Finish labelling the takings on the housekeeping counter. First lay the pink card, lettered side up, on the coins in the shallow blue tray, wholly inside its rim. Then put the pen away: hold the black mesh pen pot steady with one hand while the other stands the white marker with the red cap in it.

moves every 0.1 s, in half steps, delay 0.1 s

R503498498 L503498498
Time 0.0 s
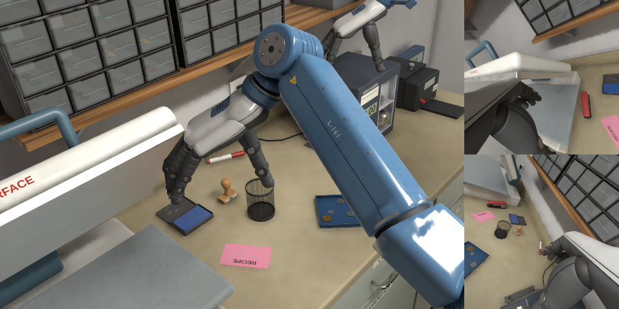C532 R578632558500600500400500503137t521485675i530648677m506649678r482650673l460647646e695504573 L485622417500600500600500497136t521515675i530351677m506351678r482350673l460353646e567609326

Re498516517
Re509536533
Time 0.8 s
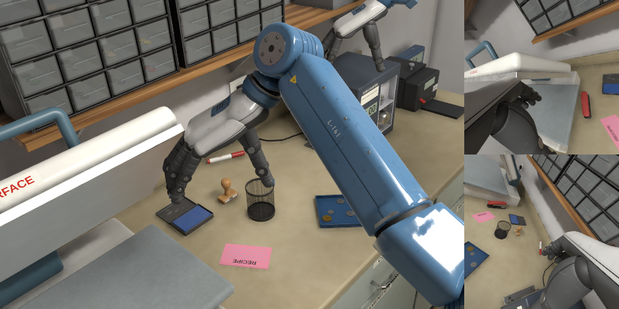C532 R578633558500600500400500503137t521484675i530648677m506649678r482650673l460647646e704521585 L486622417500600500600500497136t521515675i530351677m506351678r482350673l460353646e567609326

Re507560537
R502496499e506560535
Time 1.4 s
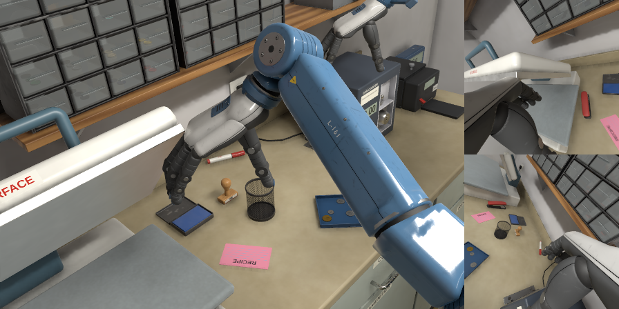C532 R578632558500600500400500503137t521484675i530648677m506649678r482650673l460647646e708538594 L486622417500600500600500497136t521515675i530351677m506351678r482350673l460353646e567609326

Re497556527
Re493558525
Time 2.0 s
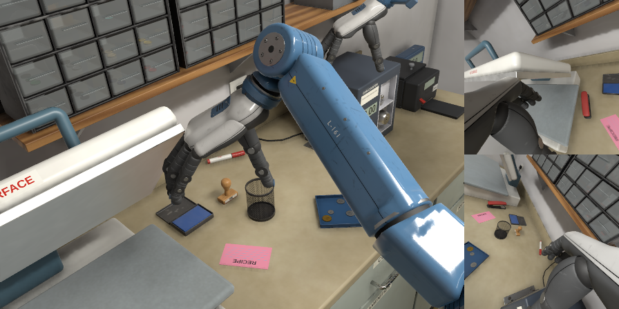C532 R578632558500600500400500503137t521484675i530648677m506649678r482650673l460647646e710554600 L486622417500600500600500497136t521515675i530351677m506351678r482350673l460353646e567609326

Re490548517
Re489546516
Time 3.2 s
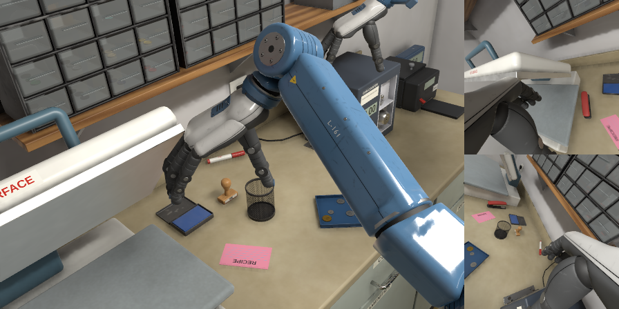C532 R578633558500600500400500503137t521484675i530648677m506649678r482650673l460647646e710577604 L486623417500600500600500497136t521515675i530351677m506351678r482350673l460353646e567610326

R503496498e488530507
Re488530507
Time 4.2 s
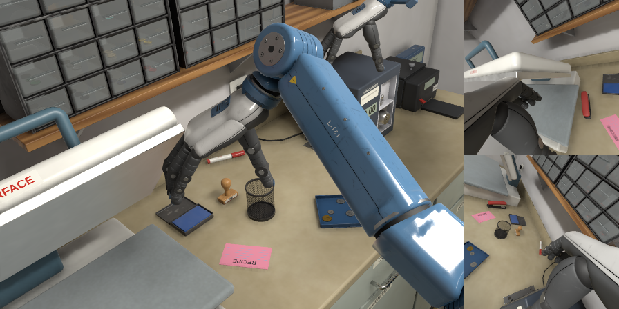C532 R578633557500600500400500503137t521484675i530648677m506649678r482650673l460647646e708588605 L486622417500600500600500497136t521515675i530351677m506351678r482350673l460353646e567610326

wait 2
Ri501500500m501500500r500482502l500495503
Ri503500500m502500500r500445491l503462510
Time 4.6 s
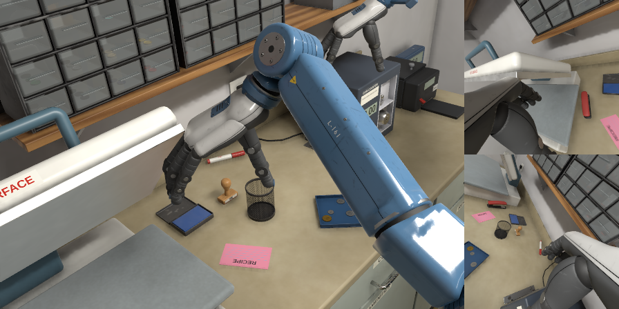C532 R578633557500600500400500503137t521485675i530648677m506649678r482646673l460646646e708588605 L486622417500600500600500497136t521515675i530351677m506351678r482350673l460353646e567610326

Rm503500500r502414454l509421491
Ri503501500r504429429l510416449
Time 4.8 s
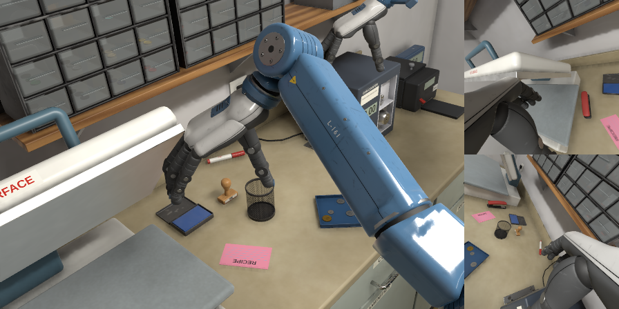C532 R578633558500600500400500503137t521485675i532648677m508649678r483590661l464604655e708588605 L486622417500600500600500498136t521515675i530351677m506351678r482350673l460353646e567610326

Rr502469438l505450434
Rr501494470l501489451
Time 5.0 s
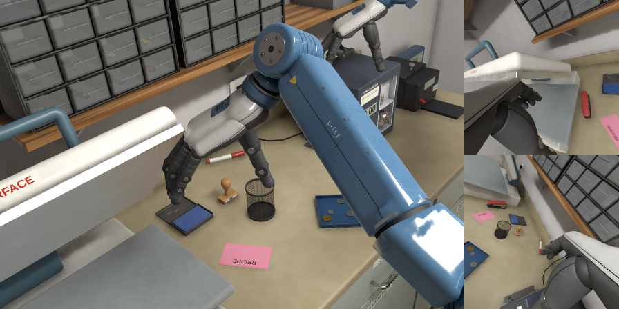C532 R578633557500600500400500503137t521484675i534649677m509649678r485557607l470553605e708588605 L486622417500600500600500497136t521515675i530351677m506351678r482350673l460353646e567610326

Rr501500493l500501484
Rr501500497l501500497
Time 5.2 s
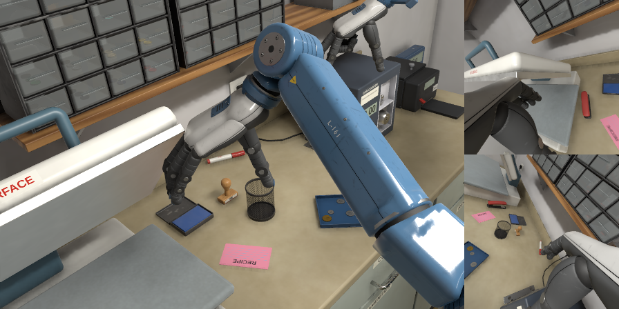C532 R578633557500600500400500503137t521484675i534648677m509649678r485557600l469555588e708588605 L486622417500600500600500497136t521515675i530351677m506351678r482350673l460353646e567610326

Rr500500497l501500497
Rr500500497l501500497 Li501500500m501500500r500518502l500505503
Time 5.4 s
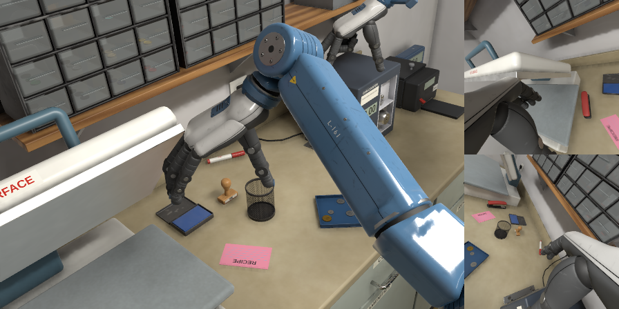C532 R578633558500600500400500503137t521484675i534648677m509649678r486557598l470554588e708588605 L486622417500600500600500497136t521515675i530351677m506351678r482350673l460353646e567610326

Rr500500497l501501498 Li503500500m502500500r500555491l503538510
Rr500500497l500501499 Li503500500m503500500r502586454l509579491
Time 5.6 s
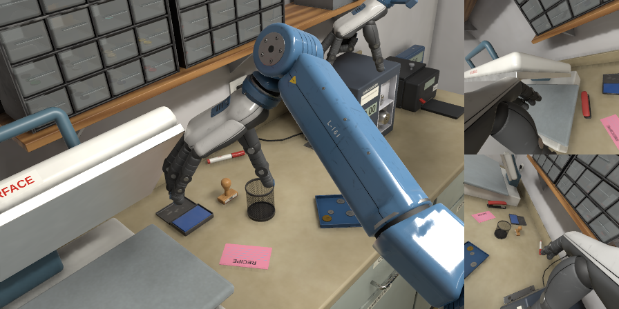C532 R578633558500600500400500503137t521484675i534648677m509649678r486557596l470554586e708588605 L486622417500600500600500498136t521515675i531352677m507351678r482374674l461364651e567610326

Rl500501499 Lr504571429l510584450
Li501500500r502532438l505548434
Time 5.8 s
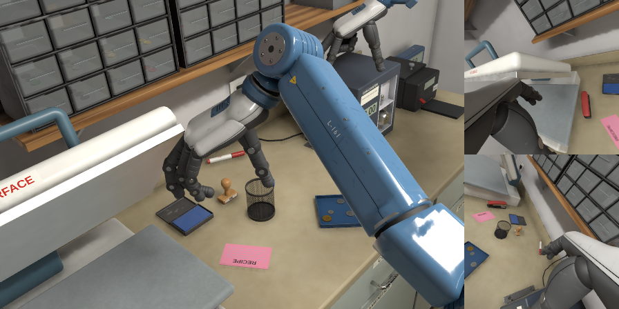C532 R578633557500600500400500503137t521484675i534648677m509649678r486557594l470555585e708588605 L486622417500600500600500498136t521516675i533352677m509351678r484438629l468433636e567610326

Lr501505466l501510453
Lr501500489l500498480
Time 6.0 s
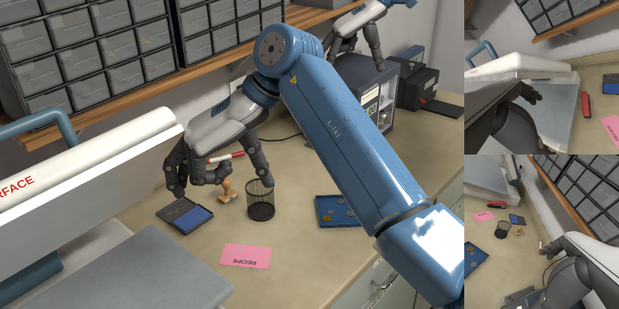C532 R578633557500600500400500503137t521484675i534648677m509649678r486557594l470555585e708588605 L486622417500600500600500498136t521516675i533352677m509351678r485443599l469445592e567610326

Rt500501500i500499500m500499500 Lt500499500i500503501m500501500r501500495l501500493
R496498495501502502500t500504501i500496501m500496500 L504506502500506500500t500496501i500507501m500504500
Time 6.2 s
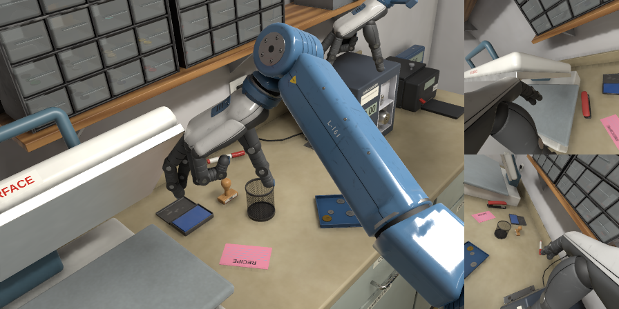C532 R578633558500600500400500503137t521485675i534647678m509649678r486557594l470555585e708588605 L486622417500600500600500498136t522515675i533352677m509351678r486443596l469445586e567610326

R488500494501506502500t500507501i500493500m500492500 L504518509500514500500t500493501i500510501m500508500
R480502490501510502500t500509501i500494499m500490500 L505532516500524500500t500491501i500510500m500510500
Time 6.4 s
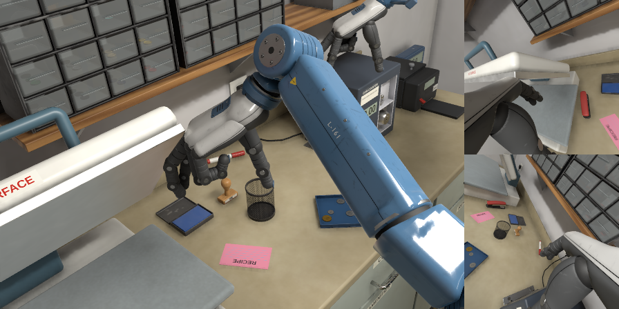C532 R576633557499600500400499505134t521488676i534641679m509645678r486557594l470555585e706588606 L486624418500600500600500493133t521512676i533359678m509355678r486443594l470445585e567611326

R473504490501514502500t500510501i500494499m500489500 L504540522501530502500t500490501i500510500m500511500
R469504488503516500500t500510500i500493499m500490500 L505546526503534500500t500490500i500510500m500510500
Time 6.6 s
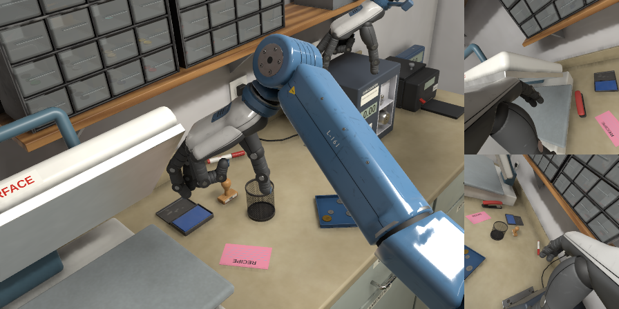C532 R573633556499600500401499510122t522495677i533637678m509638678r486557594l470555585e702587607 L486629421500600500598500482120t522505677i533366678m509362678r486443594l470445585e568613325

R469504488503516500500t500511500i500491500m500490500 L506550528502536499500t500489500i501510500m500511500
R468504487501516502500t500511500i500490500m500489500 L507550530503536500500t500489500i501511500m500511500
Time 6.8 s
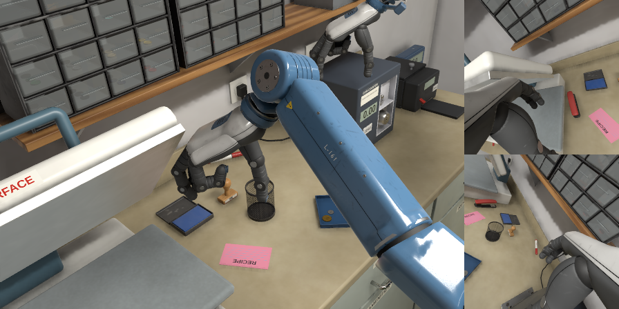C532 R569634555499600501401499516109t522502677i533631678m509632678r486557594l470555585e696587608 L486634424500600500595500469106t522498677i533373678m509369678r486443594l470445585e569616325

R469504488501516502500t500510500i500490500m500489500 L508550531503538500500t500490500i500504500m500511500
R469506488501516502500t500511500i500490500m500489500 L509550528501538502500t500496500i500504500m500505500
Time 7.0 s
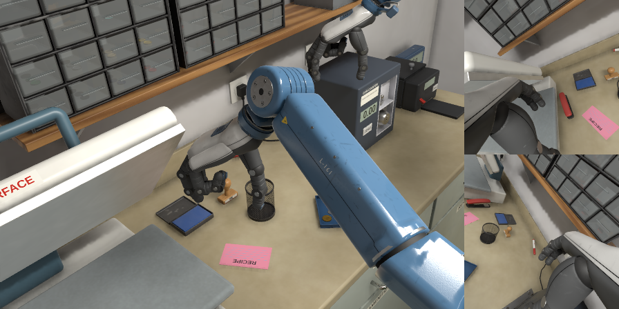C532 R566635555499600501403499522095t522508677i533625678m509624678r486557594l470555585e690587609 L487640428500600500590500456093t522492677i534378678m509376678r486443594l470445585e569620325

R467506489502516503500t500510500i500489500m500489500 L509550528501538502500t500497500i500503500m500505500e505522506
R468508491502516503500t500510500i500489500m500489500 L507552530503536500500t500497500
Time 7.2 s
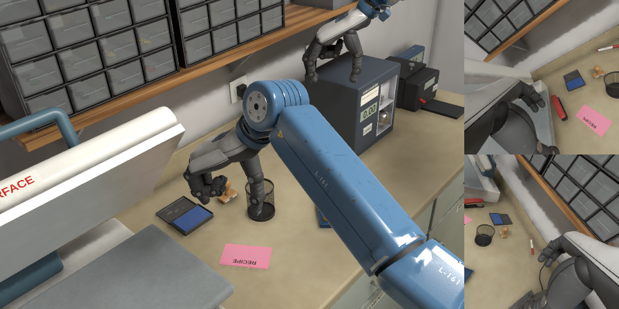C532 R562636554498600501404498528082t522515677i533618678m509617678r486557594l470555585e685586609 L487645431500600499583500444090t522490677i534379678m509378678r486443594l470445585e570622326

R468510491501516502500t500510500i500489500m500489500 L507550530503536500500t500496500
R468514494503516500500t500509500i500489500m500489500 L507552530503538500500t500496500i500502500m500502500r500500499l500500499
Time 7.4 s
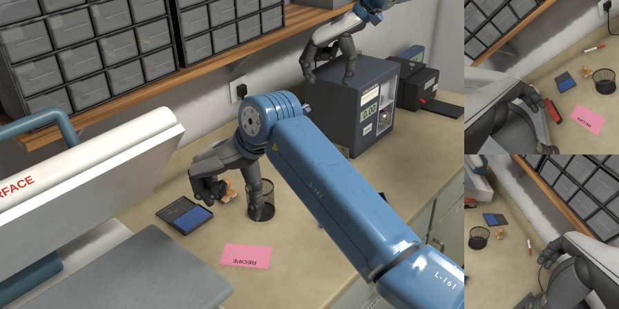C532 R558637553498600502406497534069t521521677i533611678m509610678r486557594l470555585e679586609 L488651434500600499574499433085t522488677i534381678m509381678r486443594l470445585e570624327

R466514495503516500500t500509500i500489500m500489500 L507550530503538500500t500501500i500500499m501500500
R468516497501516502500t500509500i500495500m500495500 L505550531503536500500t499500500i500499500
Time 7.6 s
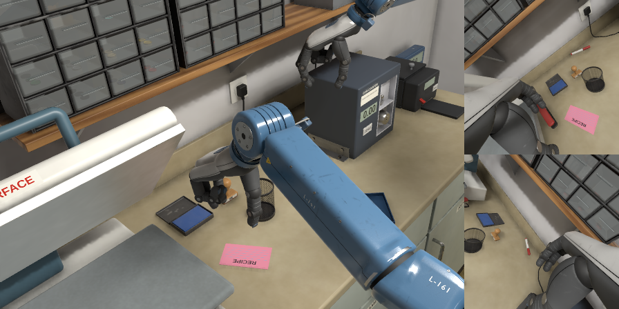C532 R554639553498600502408497540056t522526677i533604678m509603678r486557594l470555585e673586609 L488657438500600500564500423083t522486677i534382678m509381678r486443594l470445584e570626329

R469516498502516503500t500503500i500495500m500496500 L507550530503536500500i500499500m500499500
R469518498502516503500t500503500 L507550530502538499500t500499500l500500501
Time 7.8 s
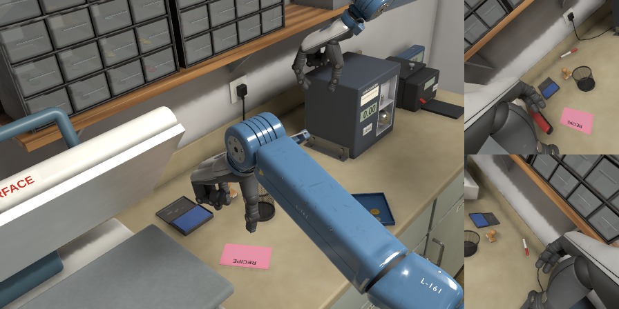C532 R551641553498600503411497545049t522531677i533601678m509601678r486557594l470555585e668587609 L488662441500600500553500415085t521487677i534380678m509381678r486443593l470445584e570629332

R467520499501516502500i500499500 L507548530502538499500
R468522504503516500500t500508499i500496499m500496499r500501498l500501498 L507550530503536500500
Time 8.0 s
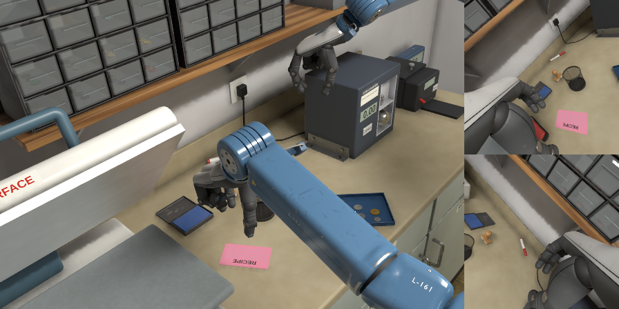C532 R547644553497600503414496551047t522531677i533599678m508599678r486557594l470555585e663587608 L489668444501600500540500408084t521487677i534381678m509381678r486443593l469445585e570630336

R468524504503516500500t500502500i501500500m501500500r500501500l501500500 L507550530501536502500l501500500
R468526504502516503500t500501500i500501500e447502492 L507550530500536500500
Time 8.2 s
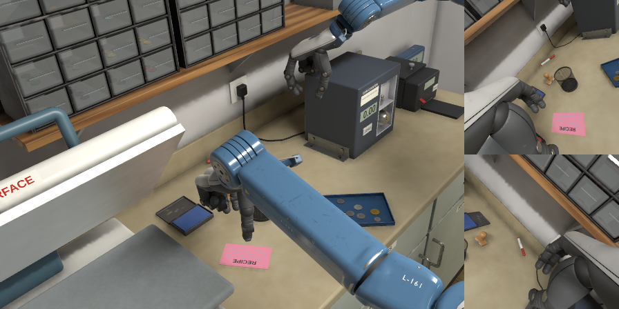C532 R543647554498600504417496556041t522535676i534597678m509597677r486557593l470556584e658588607 L489674448500600500527500404084t521486677i534381678m509381678r486443593l469445585e570632341

R469526505502518503500i500502500r500500501l500500501 L507548530500536500500
R468524507501516502500m500501500 L507548530503536500500
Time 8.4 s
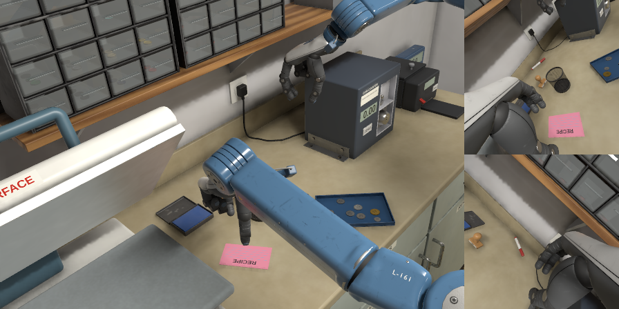C532 R539650555497600504421495561044t521534677i534599678m509599678r486557594l470555585e654588606 L489679451500600500514500401084t521486677i534381678m509381678r486443593l470445585e569633347

R468526507501516502500 L507548530503536500500
R472524506501516502500 L506546528500534500500
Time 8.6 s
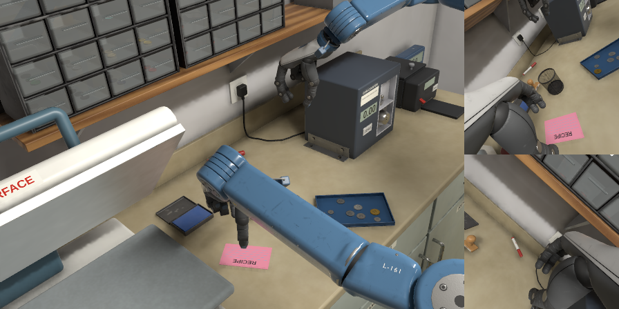C532 R536653556497600504425495566044t521534677i534599678m509599678r486557594l469556585e649589605 L490685455500600501500501400084t521486677i534381678m509381678r486443593l470445585e568634353

R477522502504514502500 L506542525500532500500
R481516502504510502500 L505532521500526500500
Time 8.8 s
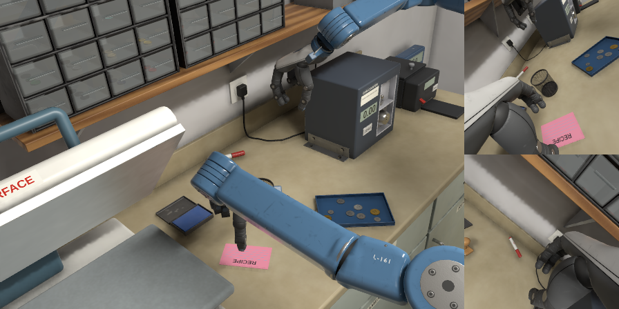C532 R533656557497600505429494570045t521534677i534599678m509600678r486557594l469556585e645590604 L490690458501600500488500401084t521486677i534381678m509381678r486443593l470445585e568634360

R486510501501506502500 L506526515498520501500
R493504500501504502500 L506514508500512503500
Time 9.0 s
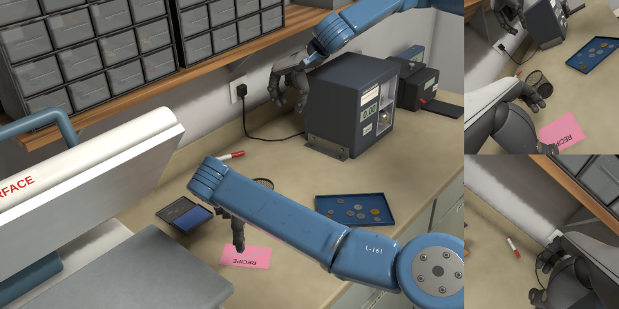C532 R531657557497600506430494572045t521534677i534599678m509600678r486557594l469556585e643591603 L490693460501600500480500402084t521486677i534381678m509381678r486443593l470445585e567634365

L504504502501506502500
hold
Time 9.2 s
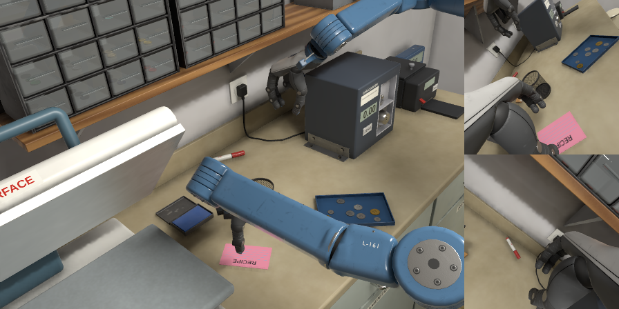C532 R530658557497600506431493572045t521534677i534599678m509600678r486557594l469556585e642591603 L491694460500600500477500403084t521486677i534381678m509381678r486443593l470445585e567634366

R503496498500500500500
hold
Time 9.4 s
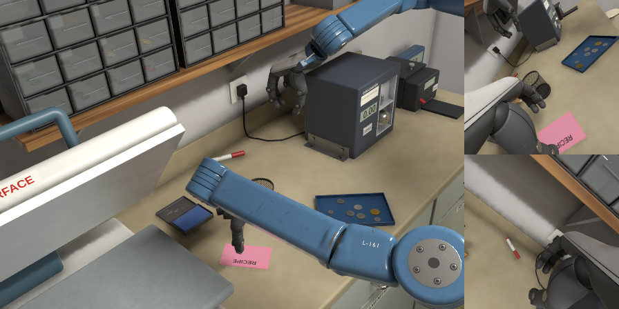C532 R530658557497600506431493572045t521534677i534599678m509600678r486557594l469556585e642591603 L491694460500600500477500403084t521486677i534381678m509381678r486443593l470445585e567634366

R502496499
L503496498
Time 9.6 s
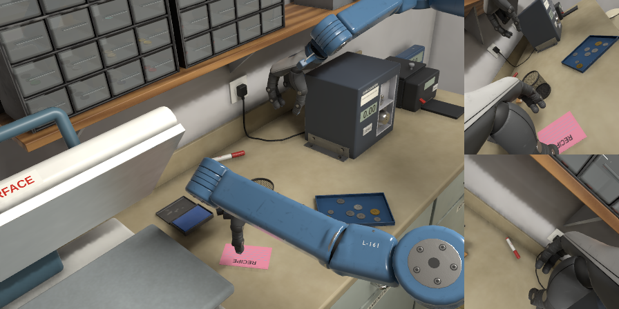C532 R530658557497600506431494572045t521534677i534599678m509600678r486557594l469556585e642591603 L491694460500600500477500403084t521486677i534381678m509381678r486443593l470445585e567633366

hold
R504492495
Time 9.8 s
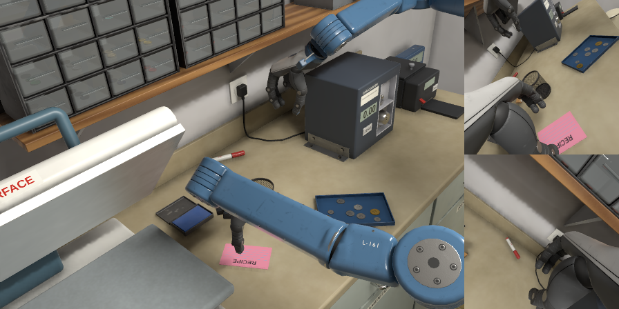C532 R530658557497600506431494572045t521534677i534599678m509600678r486557594l469556585e642591603 L491694461500600500477500403084t521486677i534381678m509381678r486443593l470445585e567634366

hold
hold
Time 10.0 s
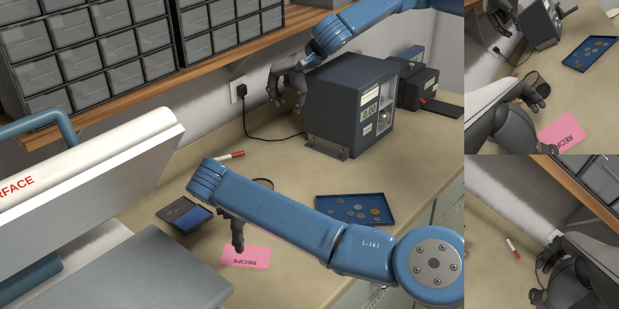C532 R530657557497600506431493572045t521534677i534599678m509600678r486557594l469556585e642591603 L491694460500600500477500403084t521486677i534381678m509381678r486443593l470445585e567634366

R503498498
hold
L503498498
L503512498
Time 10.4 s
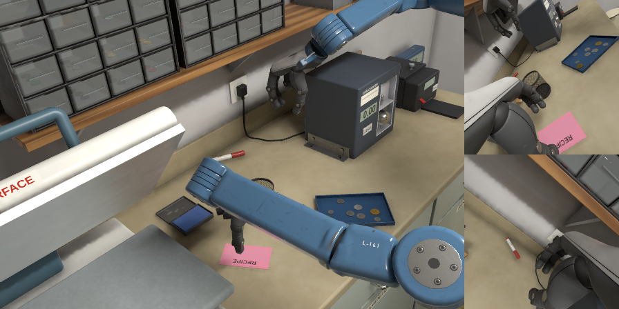C532 R530657557497600506431494572045t521534677i534599678m509600678r486557594l469556585e642591603 L491694460500600500477500403084t521486677i534381678m509381678r486443593l470445585e567634366

L502528496
L502544496
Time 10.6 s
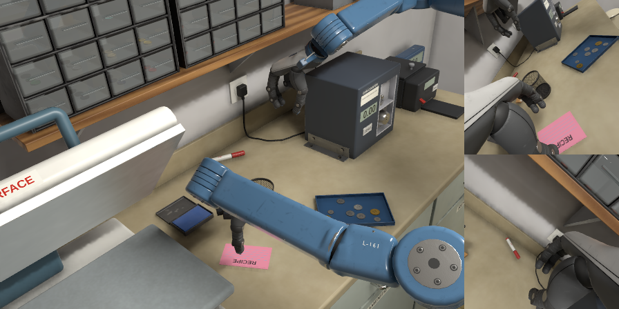C532 R531657557497600506431494572045t521534677i534599678m509600678r486557594l469556585e642591603 L491696460500600500477500403084t521486677i534381678m509381678r486443593l470445585e568635367

L503550498
L506548498
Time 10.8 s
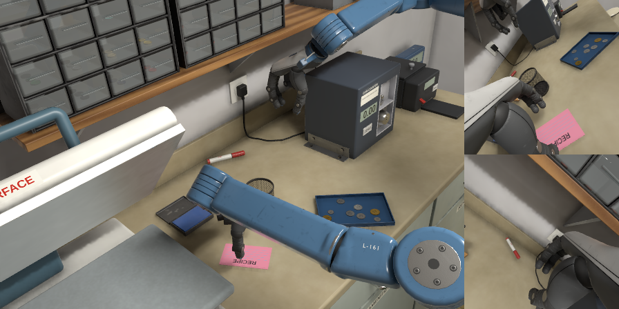C532 R531657557497600506431494572045t521534677i534599678m509600678r486557594l469556585e642591603 L490701460500600500477500403084t521486677i534381678m509381678r486443593l470445585e569637369

L503540498e502504523
L502526496
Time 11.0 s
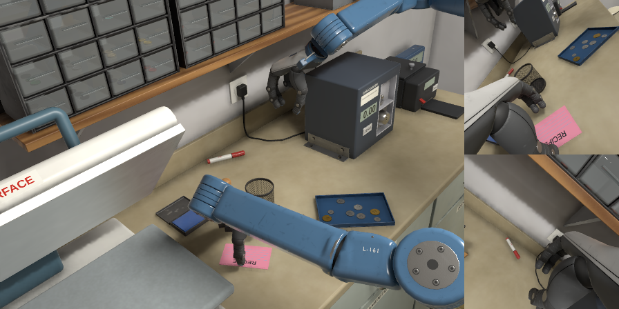C532 R530657557497600506431494572045t521534677i534599678m509600678r486557594l469556585e642591603 L491707460501600500477500403084t521486677i534381678m509381678r486443593l470445585e569638370

L502516496500498500500
L503506498
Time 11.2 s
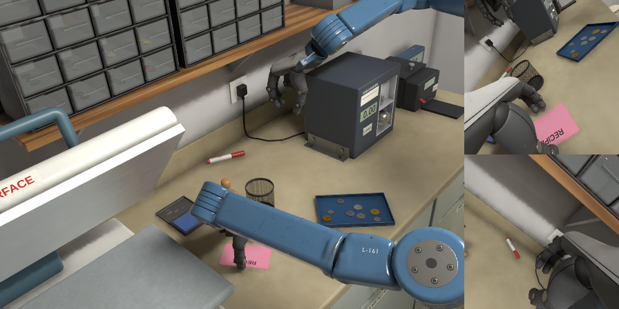C532 R531657557497600506431494572045t521534677i534599678m509600678r486557594l469556585e642591603 L490710460501600500477500403084t521486677i534381678m509381678r486443593l470445585e569638370

hold
hold
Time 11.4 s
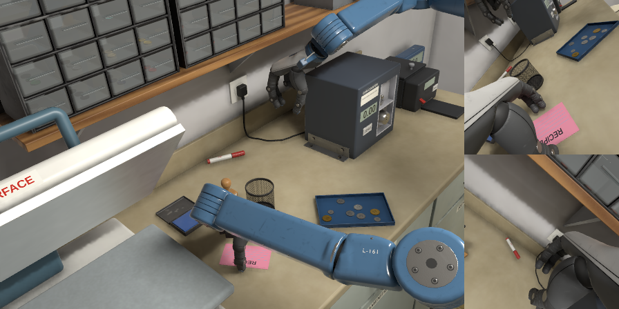C532 R531657557497600506431493572045t521534677i534599678m509600678r486557594l469556585e642591603 L491710460501600500478500402084t521487677i534381678m509381678r486443593l470445585e570638370

Lt500499500i500501500m500501500
L503500498t500495500i500505500m500505500
Lt500492500i500508500m500508500
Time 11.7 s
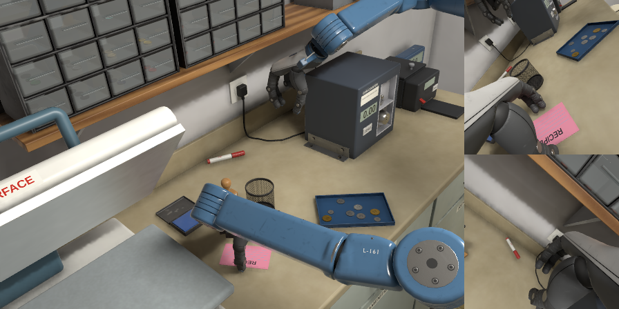C532 R531657557497600506431494572045t521534677i534599678m509600678r486557594l469556585e642591603 L491710460501600500478500402084t521487677i534381678m509381678r486443593l470445585e570638370

Lt500489500i500510500m500511500
Lt500489500i500511500m500511500
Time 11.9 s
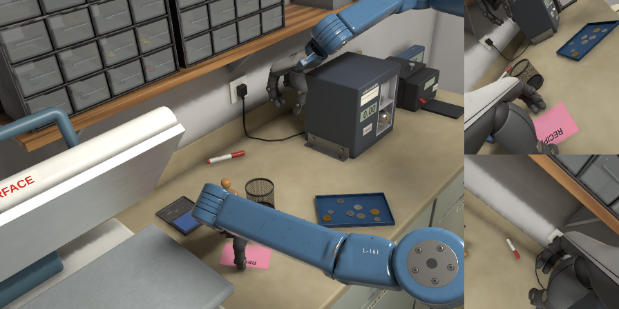C532 R531657557497600506431494572045t521534677i534599678m509600678r486557594l469556585e642591603 L490710460500600500478500402075t521483677i534387678m509386678r486443593l470445585e569638370

Lt500489500i500511500m500511500
L503500498t500490500i500511500m500511501
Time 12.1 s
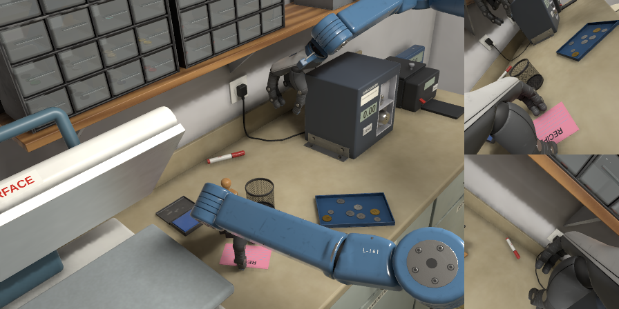C532 R531657557497600506431494572045t521534677i534599678m509600678r486557594l469556585e642591603 L490710460500600500478500402063t521478677i534393678m509394678r486443593l470445585e569638370

Lt500489500i500505500m500504501
Lt500490500i500504500m500505500
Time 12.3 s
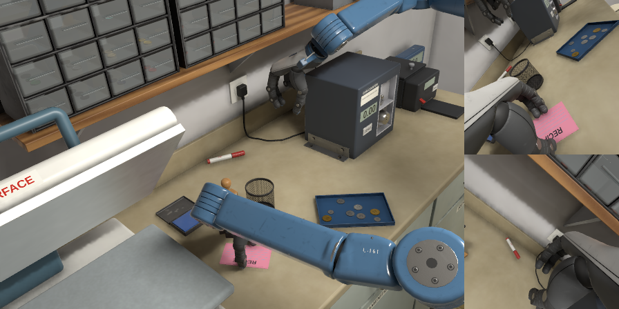C532 R531657557497600506431494572045t521534677i534599678m509600678r486557594l469556585e642591603 L490710460500600500478500402052t521473677i534400678m509399678r486443593l470445585e569638370

Lt500497499i500501500m500501499
Lt501494498i499503499m500504498r500500497l500499497
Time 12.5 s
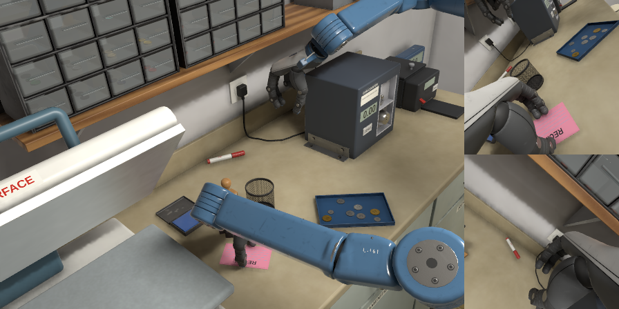C532 R531657557497600506431494572045t521534677i534599678m509600678r486557594l469556585e642591603 L490710460500600500478500402051t521472678i534401678m509399679r486443593l470445585e569638370

Lt501490498i499504499m500506498r500500496l501500496
L505500496t501490498r500500496l501499496
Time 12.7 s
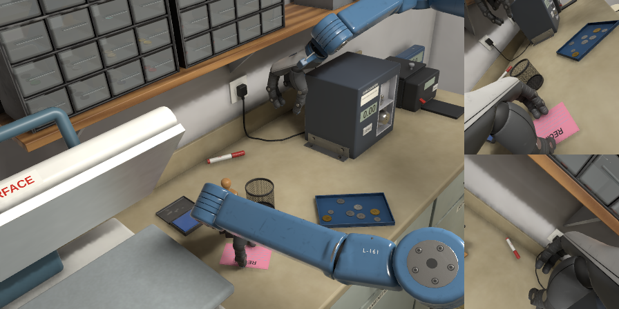C532 R531657557497600506431494572045t521534677i534599678m509600678r486557594l469556585e642591603 L490710460500600500478500402051t521473677i534402678m509399678r486443591l470444582e569638370

Lr500500496l501499496
Lr499500496l501499496
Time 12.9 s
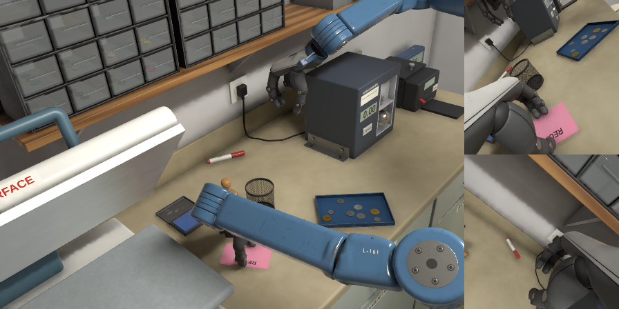C532 R531657557497600506431494572045t521534677i534599678m509600678r486557594l469556585e642591603 L490710460500600500478500402051t521473677i534402678m509399678r486443589l470444580e570638370

Lr499500496
L503498498r500499496l500499497
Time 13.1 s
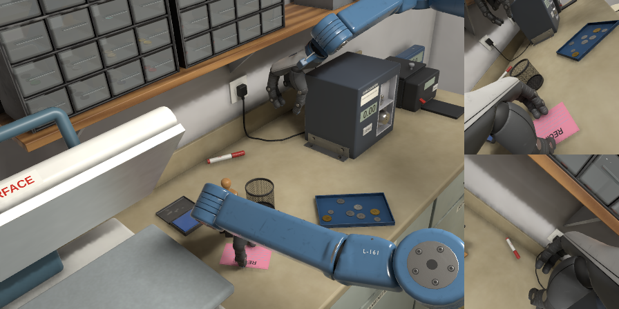C532 R531657557497600506431494572045t521534677i534599678m509600678r486557594l469556585e642591603 L490710460500600500478500402051t521473677i534402678m509399678r486443586l470443578e570638370

L503486498r500499496l500499497
L505468496
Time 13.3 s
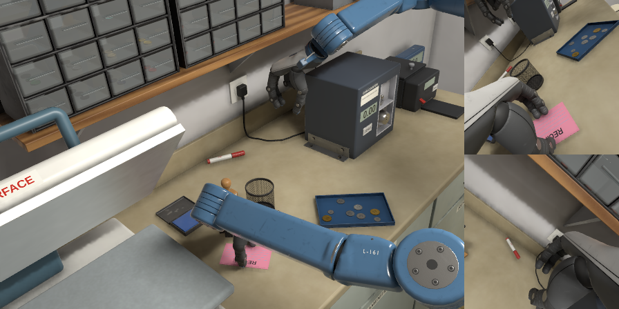C532 R531657557497600506431494572045t521534677i534599678m509600678r486557594l469556585e642591603 L491709460501600500478500402051t521473676i534402678m509399678r486442584l470442576e569638369

L506446498r499499497l500499497
L516436501
